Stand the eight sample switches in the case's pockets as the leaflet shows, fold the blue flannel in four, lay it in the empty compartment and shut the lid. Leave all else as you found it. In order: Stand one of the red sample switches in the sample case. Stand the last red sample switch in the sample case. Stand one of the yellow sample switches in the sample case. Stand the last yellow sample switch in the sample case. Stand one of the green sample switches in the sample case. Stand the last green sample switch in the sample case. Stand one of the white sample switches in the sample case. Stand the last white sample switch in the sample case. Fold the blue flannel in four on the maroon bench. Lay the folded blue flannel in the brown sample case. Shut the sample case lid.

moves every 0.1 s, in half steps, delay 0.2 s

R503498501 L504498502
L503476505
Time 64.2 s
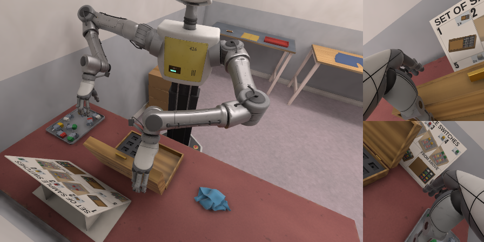C545 R392661425500600500481500402104t509490633i525612635m507613635r489613631e374579530 L477651325500600500519500598104t509510633i525388635m506387635r489387631e569586359

L506442510
L510418513
L515412517
L539418525
L573424535
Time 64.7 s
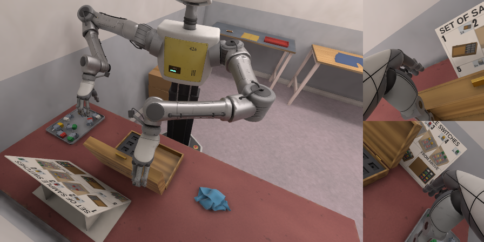C545 R392661425500600500481500402104t509490633i525612635m507613635r489613631e374579530 L478637328500600500519500598104t509510633i525388635m506387635r489387631e571578359

R504496502 L606434539
L622446535
L630460521e622482524
R501498502 L634472505
L636484492
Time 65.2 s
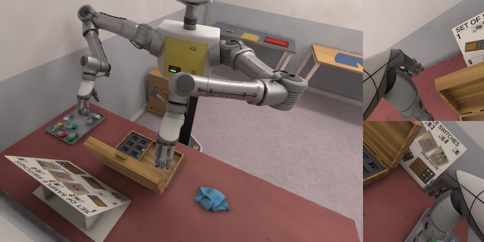C545 R392661425500600500481500402104t509490633i525612635m507613635r489613631e374579530 L503621336499600499519501598104t509510633i525388635m506387635r489387631e597568363

L637488487
L606492489
L553494498
hold
L498500501
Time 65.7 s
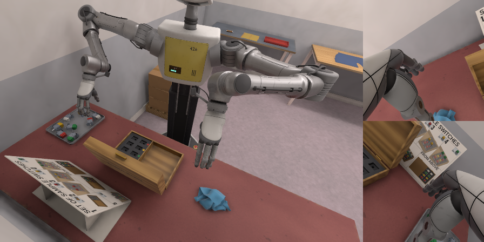C545 R392661425500600500481500402104t509490633i525612635m507613635r489613631e374579530 L531619334500600500519500598104t509510633i525388635m506387635r489387631e622566374

hold
Li499500500m500502500
Li497500500m499521498r499511501
L504498502i494500500m499547484r499545493
Li493500500m500557458r500563468
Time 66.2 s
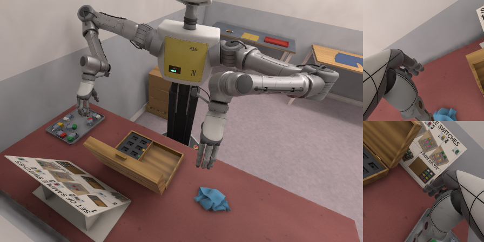C545 R392661425500600500481500402104t509490633i525612635m507613635r489613631e374579530 L531619334500600500519500598103t509510633i524387635m506395635r488390632e622566374

Lm501539455r501551444
Lm501515469r502522452
hold
Lm500501493r500499492
hold
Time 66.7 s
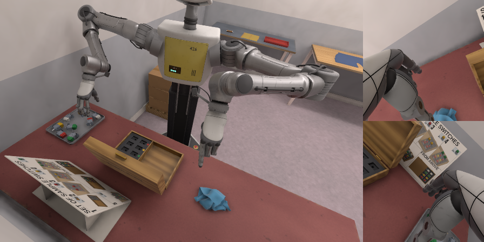C545 R391661425500600500481500402104t509490633i525612635m507613635r489613631e374579530 L531619334500600500519500598073t509510633i517389635m506453585r489457574e622566374

L502500503r500500499
L498502508502500503500
L493506516510500508500
L488510526516498514500
L482514536521496520500
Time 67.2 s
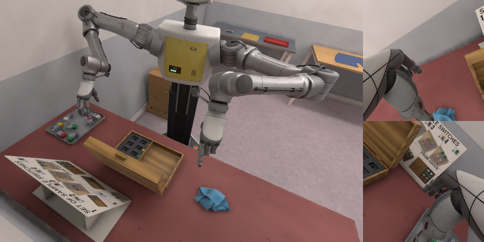C545 R392661425500600500481500402104t509490633i525612635m507613635r489613631e374579530 L529619336498600503519498598073t509510633i517389635m506453581r489457571e622567374

L474514546526496524500
L471512555534494529500
L466506563542492535500
L463498570548490541500
L459488572555486544500
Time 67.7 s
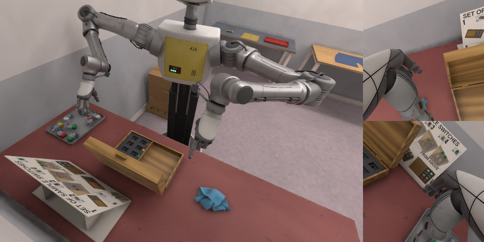C545 R392661425500600500481500402104t509490633i525612635m507613635r489613631e374579530 L521622349475593528517476596073t509510633i517389635m506453581r489457571e625575374

L461474571561482547500e522568513
L462456565569478552500
L468438555576474555500
L478422537581470556500
L492410517589466558500
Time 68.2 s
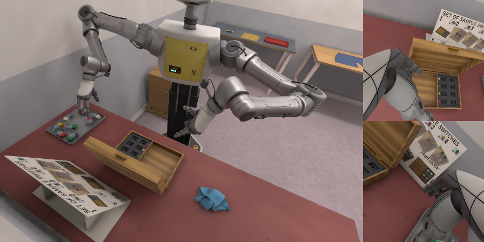C545 R392661425500600500481500402104t509490633i525612635m507613635r489613631e374579530 L508612367435547559521436574073t509510633i517389635m506453580r489457571e630590378

L508400490596464558500
L530398461602462560500
L553404430607458561500e533584557
L580420400614458560500e534580564
L607444376618458559500e535580572
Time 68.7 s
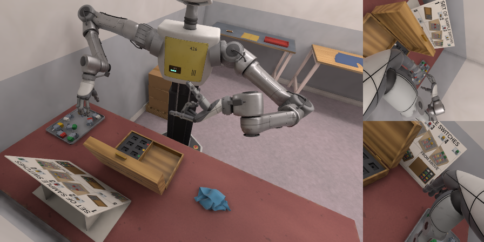C545 R392661425500600500481500402104t509490633i525612635m507613635r489613631e374579530 L511584361415461535546413517073t509510633i517389635m506453580r489457571e638609389

L634476359622458562500e533582581
L661514353625458562500e534576590
L680556357626460564500e532572595
L696596371625460567500e529566602
L703626395623462570500e524562605
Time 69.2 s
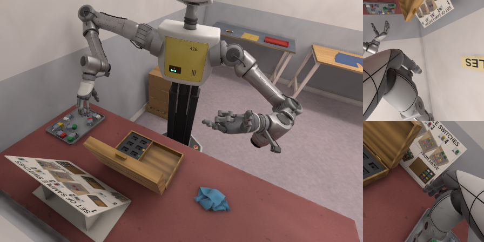C545 R392661425500600500481500402104t509490633i525612635m507613635r489613631e374579530 L548580322450435443587462468073t509510633i517389635m506453580r489457571e647625409

L704638427616462575500e516562607
L700634462605464579500e503570608
L689622499592464582500e489578612
L679616532584466580500e477578615
L668620557580470566500e479564611
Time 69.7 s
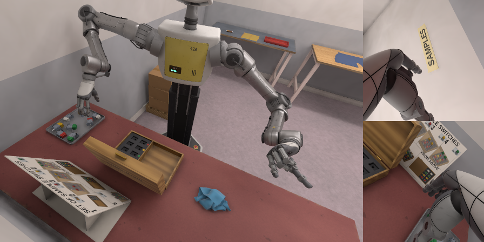C545 R392661425500600500481500402104t509490633i525612635m507613635r489613631e374579530 L602615305499503400588548501073t509510633i517389635m506453580r489457571e652638437

L661624564577474537500e490534591
L645616561575484508500e509500560
L626596561570494488500e522474531
L611574566566502481500e530458519
L597552574561508481500e535448511
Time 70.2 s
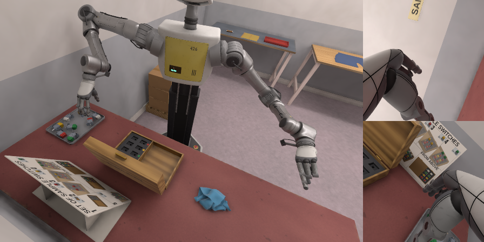C545 R392661425500600500481500402104t509490633i525612635m507613635r489613631e374579530 L640647321508564424568552552073t509510633i517389635m506453580r489457571e654641457

L582532581555514483500e536442509
L568516585550518486500e532442506
L555502586546520491500e528446504
L545492585541522494500e525450503
L536482579536522497500e523450500
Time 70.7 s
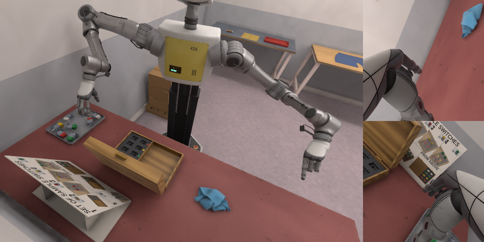C545 R392661425500600500481500402104t509490633i525612635m507613635r489613631e373579530 L660657343511591459579517558073t509510633i517389635m506453580r489457571e661629460

L530476573531522497500e521452499
L525472567528522499500e517458497
L519472559523520500500e514464496
L516472549521518499500e513466494
L512474542517516501500e510472494
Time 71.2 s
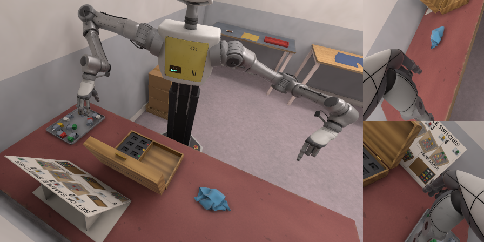C545 R392661425500600500481500402104t509490633i525612635m507613635r489613631e374579530 L667652362506598481590503544073t509510633i517389635m506453580r489457571e665619462

L509476534513514502500
L507482526510510501500
L504488518507506500500
hold
hold
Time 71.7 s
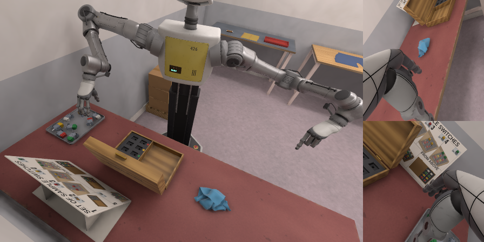C545 R392661425500600500481500402104t509490633i525612635m507613635r489613631e374579530 L669647371504599490594500535073t509510633i517389635m506453580r489457571e667613461

L500498500500502500500
hold
L499498503500500500500
hold
hold
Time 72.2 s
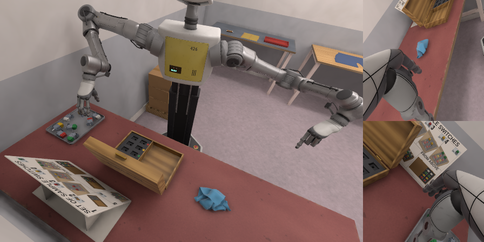C545 R392661425500600500481500402104t509490633i525612635m507613635r489613631e374579530 L669647371504600491594500534073t509510633i517389635m506453580r489457571e667613461

Ri499500500m500493500r500499500
Ri496500500m499472494r499479500
Ri493500500m499447474r499445485
Ri493500499m500447451r500438458
Rr501460444
Ri498502499m501490475r502487459
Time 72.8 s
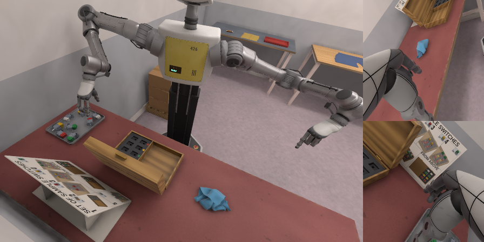C545 R392661425500600500481500402082t509490633i519611635m506566617r487569623e374579530 L669647371504600491594500534073t509510633i517389635m506453580r489457571e667613461

hold
Rm500500495
Rr500500499
R498500501
R493498497499500503500e498506501
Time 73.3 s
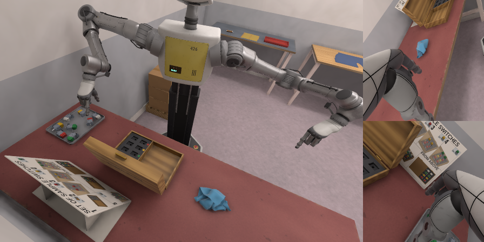C545 R392661425500600500481500402072t509490633i516609635m506547580r490543572e374579530 L669647371504600491594500534073t509510633i517389635m506453580r489457571e667613461

R486496492e500518500
R480494486500498504500e497524499
R477492481501498506500e496534493
R476490477501496506500e495542489
R477488474503494505500e495550489
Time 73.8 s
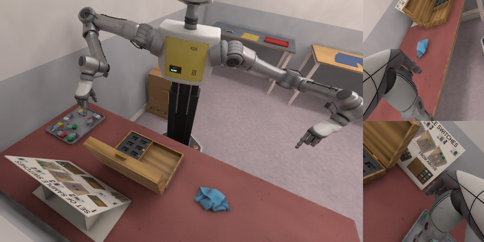C545 R388660422497600501482500402072t509490633i516609635m506548580r489543572e373584529 L669647371504600491594500534073t509510633i517389635m506453580r489457571e667613461

R480488470505490504500e493554481
R486488466505486504500e492562472
R495484461505482501500e491566463
R506482456506476499500e490568452
R516478453506470499500e489568443
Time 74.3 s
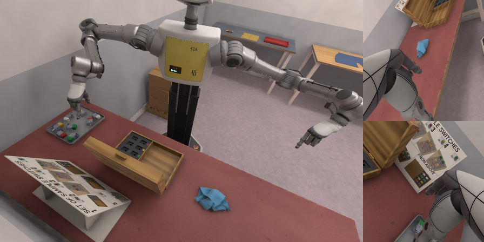C545 R384657414493600504492504400072t509490633i516609635m506548580r489543572e371598523 L669647371504600491594500534073t509510633i517389635m506453580r489457571e667613461

R528474450505464497500e490566434
R539466448504458495500e490562426
R547462450501452495500e492554418
R555456452499446494500e495550414
R560450456497444495500e497540406
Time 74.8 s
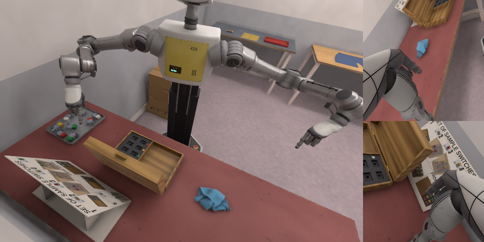C545 R393650400494600507526508404072t509490633i516609635m506548580r489543572e369615505 L669647371504600491594500534073t509510633i517389635m506453580r489457571e667613461

R562446460497442495500e497530403
R562446464493442497500e500522404
R559446471492444498500e501516413
R553448479492448498500e503512421
R544452485493452500500e503504428
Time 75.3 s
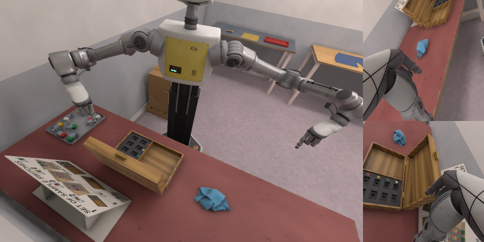C545 R409637390494600499571504430072t509490633i516609635m506548580r489543572e369622481 L669647371504600491594500534073t509510633i517389635m506453580r489457571e667613461

R538458489493458500500e504500437
R529466494493468500500e505498450
R521476496495478499500e504498465
R512486500497486499500e502498480
R504494502
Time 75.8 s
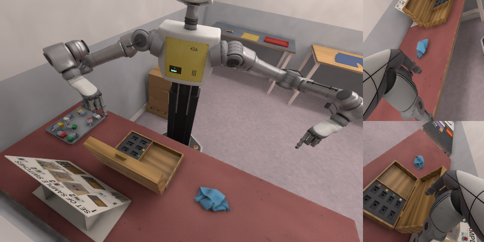C545 R419627386495600491590500457072t509490633i516609635m506548580r489543572e370622467 L669647371504600491594500534073t509510633i517389635m506453580r489457571e667613461

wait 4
R498498504
hold
hold
R498498504
hold
hold
B497499500
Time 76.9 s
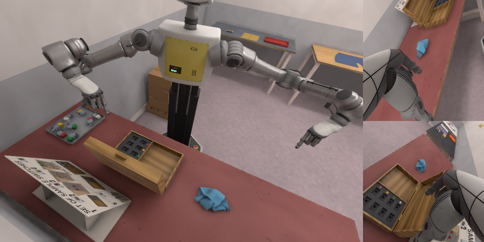C545 R419626386496600491592500460072t509490633i516609635m506548580r489543572e370622466 L669647371504600491594500534073t509510633i517389635m506453580r489457571e667613461

B485497499
B470493497
B458490496
B456490496
B462492497
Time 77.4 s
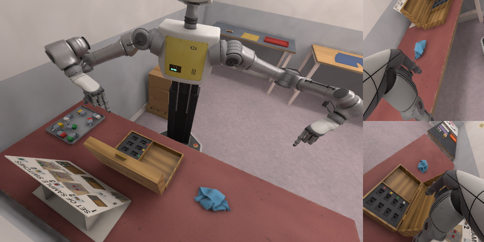C545 R418626397496600491591501459072t509490633i516609635m506548580r489543572e369622479 L668648380503600491594500534073t509510633i517389635m506453580r489457571e667613472

B476495498
hold
hold
hold
hold
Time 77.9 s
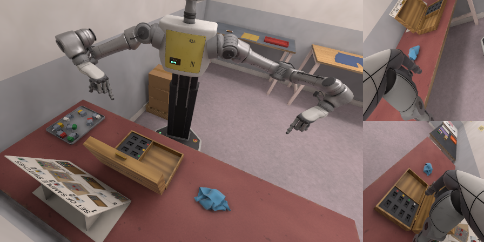C545 R417626410496600491591500459072t509490633i516609635m506548580r489543572e369622490 L667647391503600491594500533073t509510633i517389635m506453580r489457571e667613481

hold
hold
hold
hold
hold
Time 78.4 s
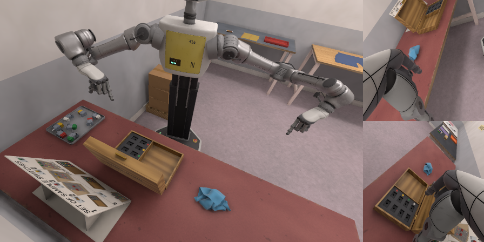C545 R417626410496599491591500459072t509490633i516609635m506548580r489543572e369622490 L667647391503600491594500533073t509510633i517389635m506453580r489457571e667613481

R499500503
R499496506
R499488506e501490497 L499488506e499490498
R499478503e501478497 L499476503e501478497
R498472501e502472499 L498470501e501472497
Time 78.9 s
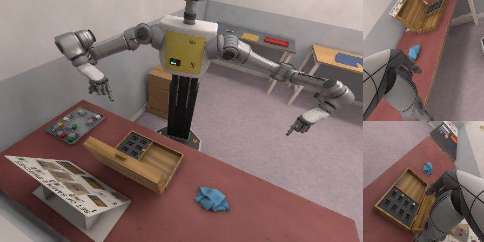C545 R417625410496600491591500459072t509490633i516609635m506548580r489543572e369621490 L667647391503600491594500533073t509510633i517389635m506453580r489457571e667613481

R498480501e502480499 L498478501e501478497
hold
hold
R498498504
hold
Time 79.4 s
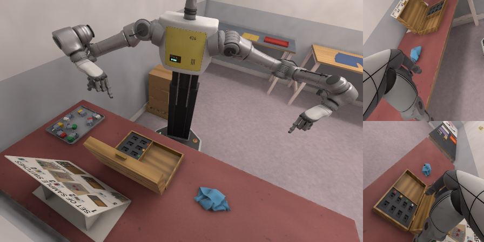C545 R417621409496600491591500459072t509490633i516609635m506548580r489543572e369617490 L667643391503600491594500533073t509510633i517389635m506453580r489457571e667608481

hold
E506498
E523490
E542482
E550479
E538484
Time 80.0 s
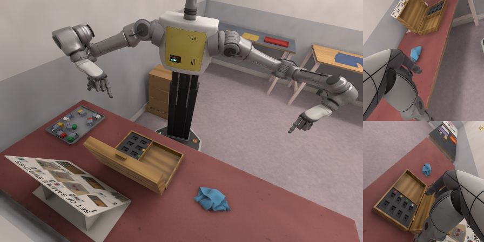C545 R417621410496600491591500459072t509490633i516609635m506548580r489543572e369617490 L667643391503600491594500533073t509510633i517389635m506453580r489457571e667608481

hold
hold
hold
hold
hold
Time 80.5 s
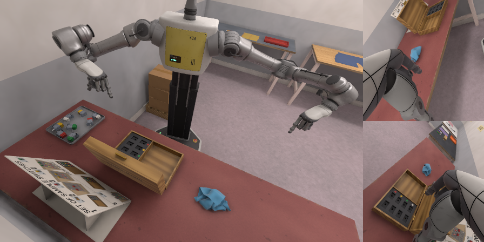C545 R417621410496600491591500459072t509490633i516609635m506548580r489543572e369617490 L667643390503600491594500533073t509510633i517389635m506453580r489457571e667608481

hold
R483550494501528497500t501504501i500499500
R465600485501554497500t501507501i500496500
R456626485501568497500t502509501i500494500e537580565
R454624485501570497500t502510500i500494499e546584555
R455624483501570497500t502509500i500498498e554586546
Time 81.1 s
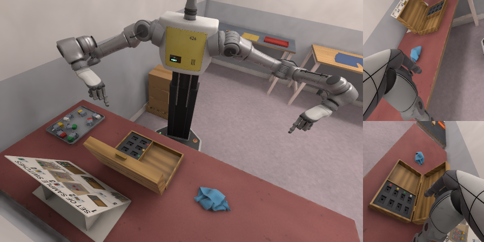C545 R412637407495600494574500433061t510497634i516601637m506547580r489543572e373627499 L667643391503600491594500533073t509510633i517389635m506453580r489457571e667608481

R453622483500568500500t502509500i500498498e560584540
R433608491498566501500t502509500i500497499
R406592501499562503500t502510500i500493500
R382572510499560503500t502509500i500491500
R370558512500558504500t502509500i500490500
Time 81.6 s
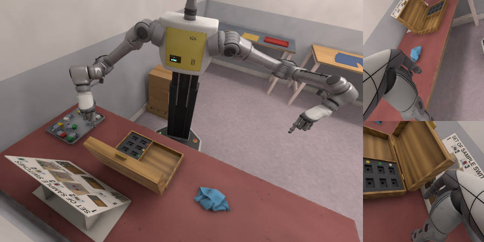C545 R396666403495600499524500403042t512513634i516594636m506547580r489543572e386645510 L667643390503600491594500533073t509510633i517389635m506453580r489457571e667608481

R366554514500554504500t502508500i500489500
R368560513500552504500t501507500i500489500
R373566513499548503500t499501499i500495499r500500499
R375570513499544503500t501516496i502481496m501500498r500500497
R377574514499540503500t500499500i500498500m500500501r499500500
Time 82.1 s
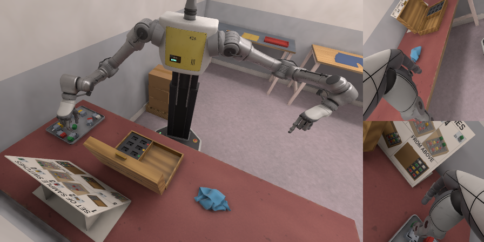C545 R362682405495600501478500403023t514524634i517579635m506547580r489544571e391650512 L667643390503600491594500533073t509510633i517389635m506453580r489457571e667608481

R388572514501536504500m500500501r500500501
R429548510501522504500t499494502
R472520506
R497500503499502503500
R500498504
